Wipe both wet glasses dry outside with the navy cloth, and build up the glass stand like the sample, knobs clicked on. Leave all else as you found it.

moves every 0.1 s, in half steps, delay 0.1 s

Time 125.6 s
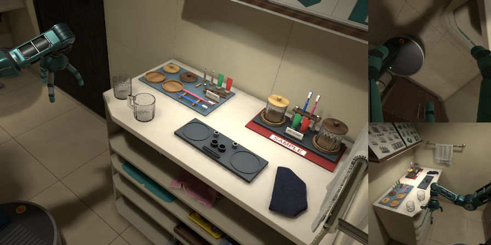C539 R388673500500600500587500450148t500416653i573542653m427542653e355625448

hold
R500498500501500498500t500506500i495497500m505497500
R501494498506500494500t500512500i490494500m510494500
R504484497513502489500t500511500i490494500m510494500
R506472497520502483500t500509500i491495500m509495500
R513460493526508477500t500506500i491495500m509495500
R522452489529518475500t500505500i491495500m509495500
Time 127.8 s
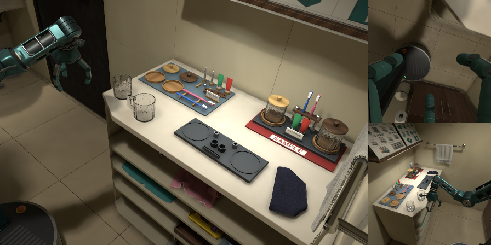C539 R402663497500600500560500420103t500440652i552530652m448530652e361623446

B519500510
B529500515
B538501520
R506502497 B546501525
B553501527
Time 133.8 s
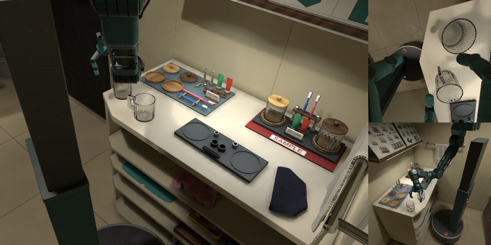C539 R437663518500600500599500514103t500440652i552530652m448530652e462623458

hold
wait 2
R501502503
R502504508500502500500
R507504523500510500500
R510504538500520500500
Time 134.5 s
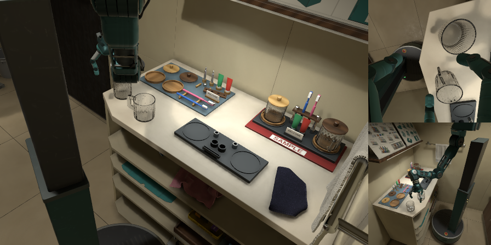C539 R437663520500600500599500513103t500440652i552530652m448530652e462622459

R514504555500534500500
R515506565500546500500
R516520566502552501500
R515536560502550501500
R510548541503538499500
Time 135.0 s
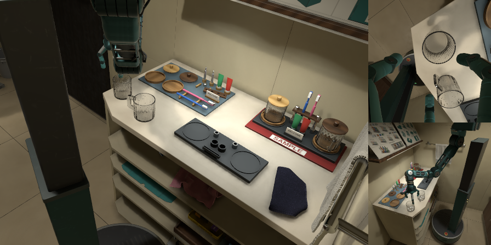C539 R441667535500600500597500477103t500440652i552530652m448530652e463617466

R505550522501522498500
R502540508
R500526504502502501500
R500514500
R501508498
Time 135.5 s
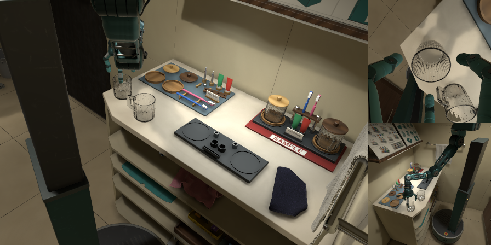C539 R442676539500600500593500463103t500440652i552530652m448530652e463616467

hold
R500502500
hold
hold
R501506503500502500500
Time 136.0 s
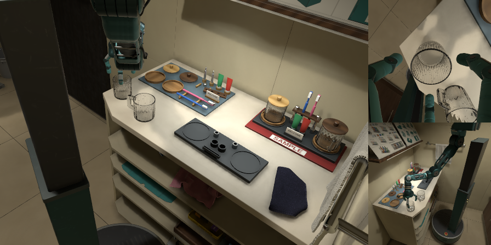C539 R442677539500600500593500463103t500440652i552530652m448530652e463616467

R502516504
R502534504
R502544501
R502546501
R500538500
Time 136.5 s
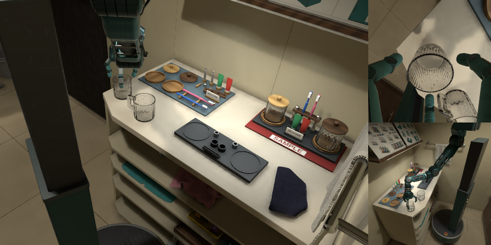C539 R443685540500600500593500462103t500440652i552530652m448530652e463615469

R500526500
R500516500
R500508500
hold
hold
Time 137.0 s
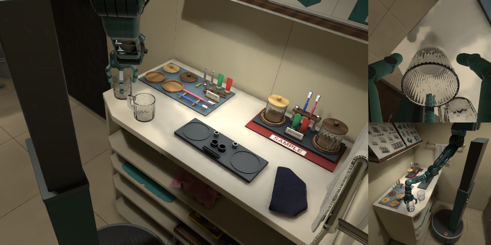C539 R443690540500600500593500462103t500440652i552530652m448530652e463613470

hold
Rt500507500i495497500m505497500
hold
Ri495497500m505497500
Rt500501500i495497500m505497500
Rt500503500i495497500m505497500
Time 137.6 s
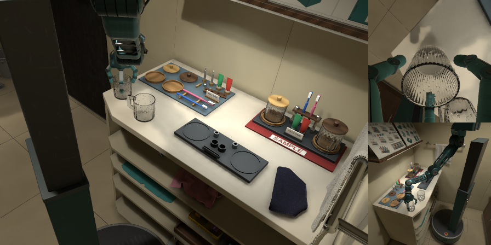C539 R443690540500600500593500462090t500446652i546527652m454527652e463613470

Rt500504500i495497500m505497500
Rt500505500i496497500m504497500
Rt500505500i496498500m500500501
Rt500505500i500500501
Rt500505500m499500500
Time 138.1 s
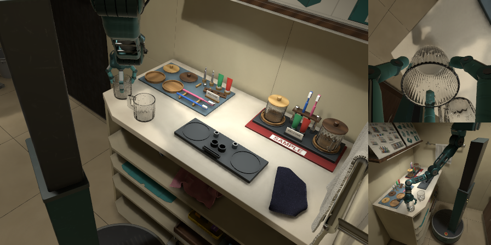C539 R443690540500600500593500462080t500453653i542524653m456525653e463613470

Rt500505500
Ri494497499m505497499
Rt500509498i485492497m514492498
Rt500515496i478487494m522487495
R500494500t500516496i478487494m523487495
R500484500
R500462500
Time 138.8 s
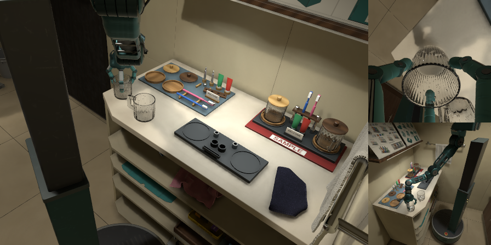C539 R443689540500600500593500462075t500457652i540523652m458524652e463614470

R500434500
R500404500
R500384500
R512388488500502500500
R531404476500506500500
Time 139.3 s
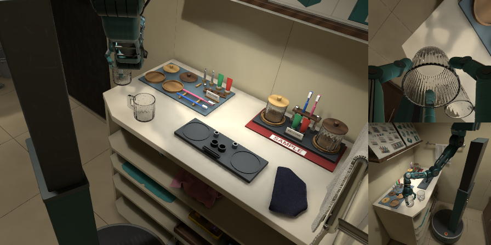C539 R443665540500600501592501462075t500457652i540523652m458524652e464616467

R556438457498512499500
R583470440500518500500
R600496427500520500500
R604506425498522499500
R603510426498522499500
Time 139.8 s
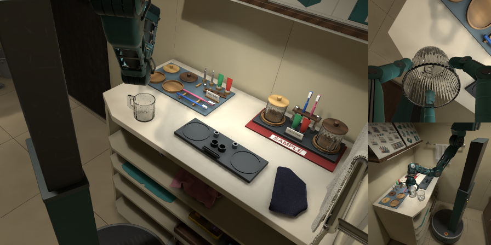C539 R464658524500600501586501448075t500457652i540523652m458524652e472625454

R603514426498522499500
R602516428500520500500
R600518427500520500500
R600520427498520499500
R602522428498522499500
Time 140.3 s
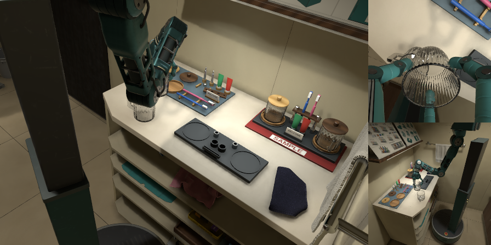C539 R490662505500600501574501433075t500457652i540523652m458524652e478631437

R601524430498522499500
R599528429498520499500
R596532429498520499500
R595538431498520499500
R586544438498518499500
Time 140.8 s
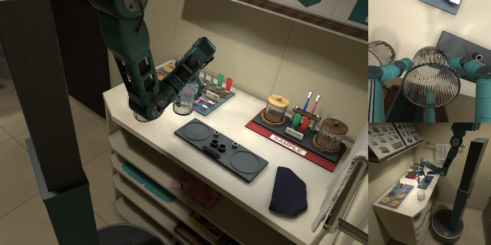C539 R516670486499600500560501420075t500457652i540523652m458524652e482633428

R569546451501514498500
R545542468501510498500
R524532484
R509522493
R503512499
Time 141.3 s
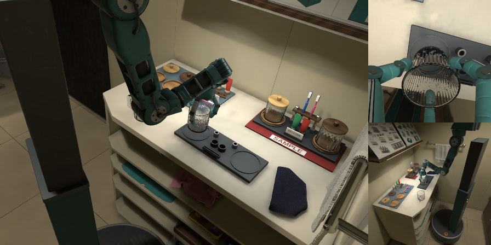C539 R527680478499600501554501416075t500457652i540523652m458524652e484633425

R499506502
hold
hold
hold
hold
R496502502498500499500
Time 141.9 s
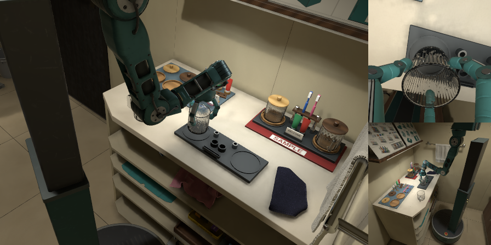C539 R527681478500600501554501416075t500457652i540523652m458524652e483633425

R496504502
R496508502
R499508502
R500510500
R501510498500498500500
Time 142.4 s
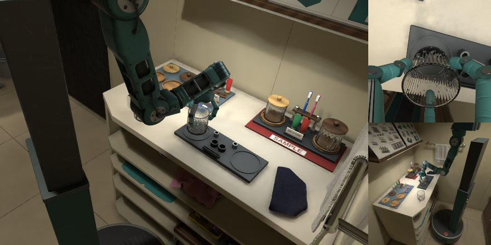C539 R526683479500600500554500416075t500457652i540523652m458524652e483633425

R501510498
R500508500
R500508500
R500508500
R500506500
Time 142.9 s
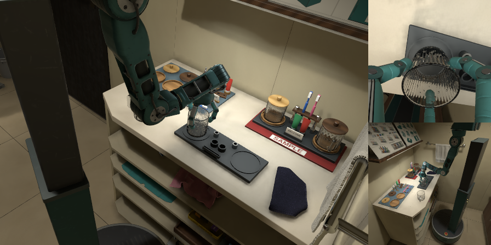C539 R526686479500600500555500416075t500457652i540523652m458524652e483633425

hold
R498502499
hold
Ri478488495m521486495
hold
Rt500508498i489494498m511493498
Rt500501500i499500500m500500501
R498500499t500499500i501500500m499500500
R500498500t500498500i501501500m499501500
R500494500t500498500i501501500m499501500
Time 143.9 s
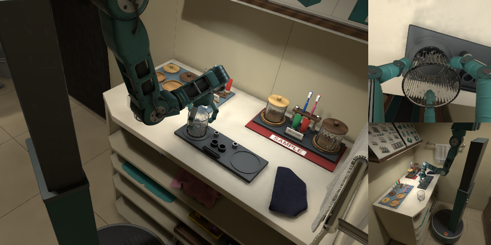C539 R526686479500600500555500416079t500455652i542524652m456525653e483633425

R500484500t500497500i502501500m498501500
R500468500t500490500i507504500m493504500
R502452501
R502448501i504502500m497502500
R500460500
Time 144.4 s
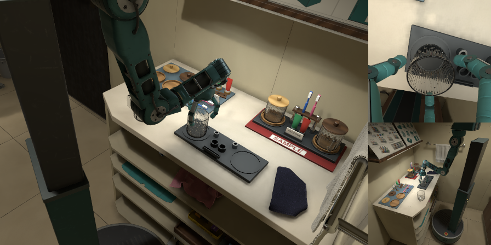C539 R526677479500600500555500416095t500445652i548528652m450529653e484633425

R500476500
hold
hold
hold
R505498496t500506500i495497500m505497500
R511494490t500512500i490494500m509495500
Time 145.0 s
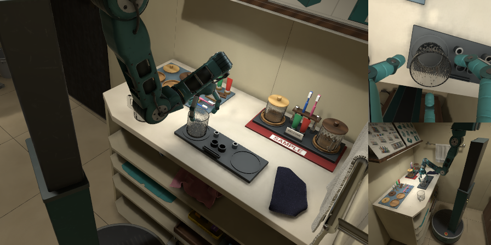C539 R526674479500600500555500416095t500445652i548528652m451528653e485633426

R527490474500504500500i490494500m510494500
R545486460501506498500t500505500i496498500m504498500
R567482440507512492500t500502500i497498500m504497500
R580480425510518487500t500504500i495497499m505497499
R587482417509524489500t500501500i498499500m502499500
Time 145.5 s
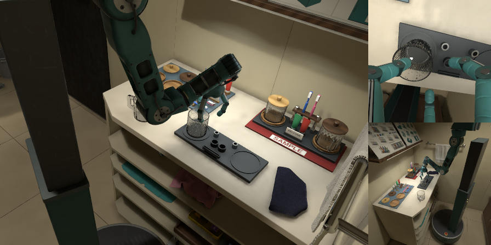C539 R537671469504600503549501413073t500456652i539523653m460523653e488633422

R590484416504526493500t500504499i494497499m506497499
R592488417499530497500t500499500i501501500m499500500
R591492419497532501500
R591496419496532507500
R591496419494532510500
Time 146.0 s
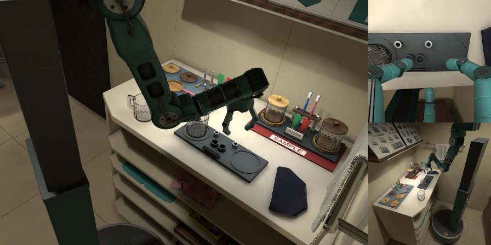C539 R561668447507600504526502403068t500457652i537521652m463521652e500629417

R591498419494534510500
R591502419495536509500
R590506421497536505500
R588508420499536502500
R588514420500538500500
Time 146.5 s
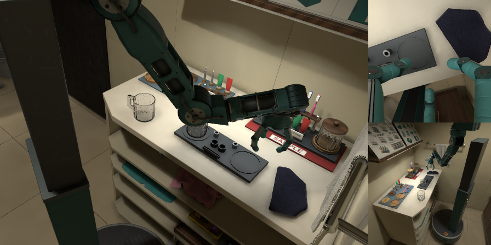C539 R584668426499600500494500400070t500457652i537522652m462522652e520618410

R584520422498536499500
R571526436499530497500
R555530451499524497500
R534530471499516497500
R517524487
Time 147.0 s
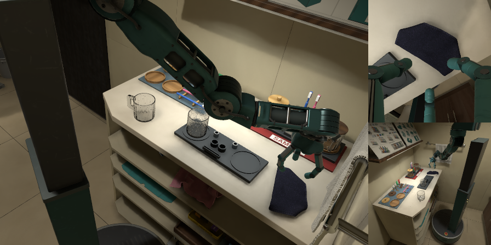C539 R602674409499600500467500405070t500457652i537522652m462522652e533603402

R505516499500502500500
R502508501
R500504500
hold
hold
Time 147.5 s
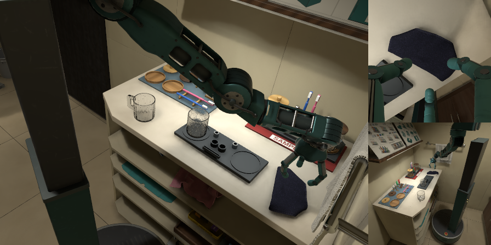C539 R603677408499600500466500406070t500457652i537522652m462522652e535600401

hold
hold
R500498500e493516500
Re490526501
Re489536503
Re490538501
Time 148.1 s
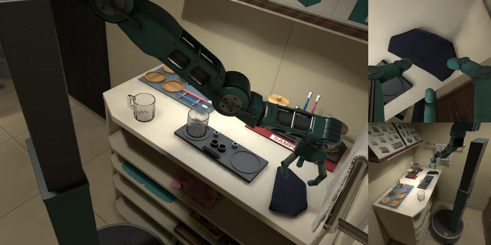C539 R603677408499600500466500406070t500457652i537522652m462522652e534605401

R499500502500500500500e490544501
Re492546502
Re495546501
Re497546501
Re500544500
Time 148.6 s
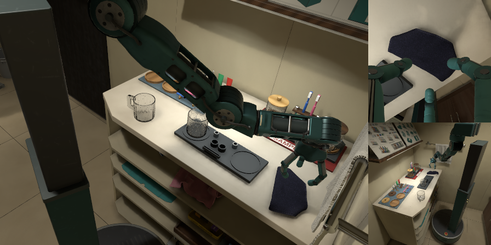C539 R603677408500600500466500406070t500457652i537522652m462522652e532617402

Re500540500
Re503536499
Re503532499
R500500500e503528499
Re503520499
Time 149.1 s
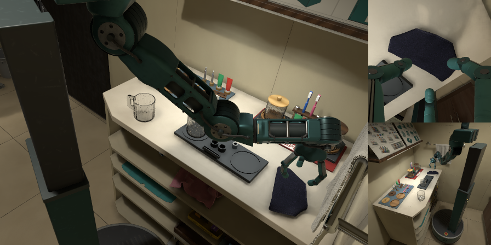C539 R603677408499600500466500406070t500457652i537522652m462522652e533627402

R500502500
Re500508500
hold
hold
hold
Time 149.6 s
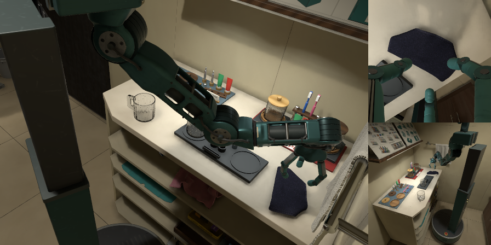C539 R603677408499600500466500406070t500457652i537522652m462522652e533629402

hold
R501508503
R500520504
R499536506501500498500
R499550506
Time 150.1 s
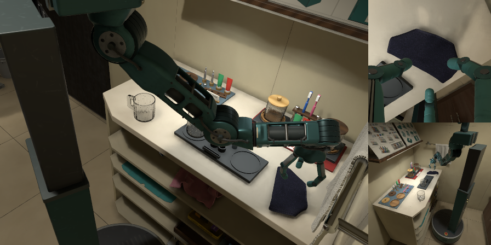C539 R603681408500600500466500406070t500457652i537522652m462522652e532629402

R500558504
R501560503
R502556501
R500552500
R500544500
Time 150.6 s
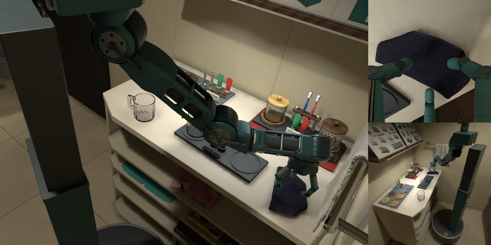C539 R603696409500600500466500406070t500457652i537522652m462522652e533629402

R500536500
R500524500
R500514500
hold
R500506500
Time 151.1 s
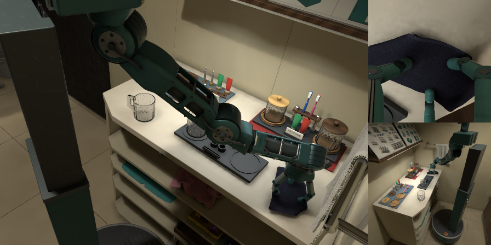C539 R603701409500600500466500406070t500457652i537522652m462522652e534627402

Ri500500501
Rm501500501
Ri501500501
Rt500504500i496498500m504498500
hold
Rt500505500m504497500
Rt500505500i496498500m504498500
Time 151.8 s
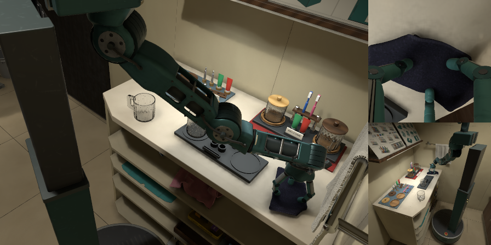C539 R604701409500600500466500406065t500460652i535520652m464521652e535627402

Ri496498500m504498500
Rt500505500i496498500m504498500
Rt500505500i496498500m504498500
Ri496498500m504498500
Rt500505500i496498500m504498500
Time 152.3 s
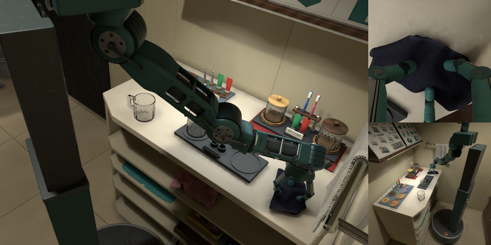C539 R604701409500600500466500406055t500466652i531518652m468519652e535627402

Rt500504500i496498500m504498500
Rt500504500i496498500
Rt500504500m503498500
Rt500504500i497498500m503498500
Rt500504500i497498500
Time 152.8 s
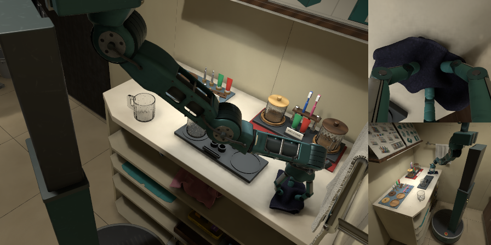C539 R604701409501600500466501406043t500473652i526515652m472516652e535627402

Rt500504501i497498501m503498501
Rt500504501i497498501m503498501
Rt500505500i497498500
Rt500506500i496497500m504498500
Rt500506500i496497500m505497500
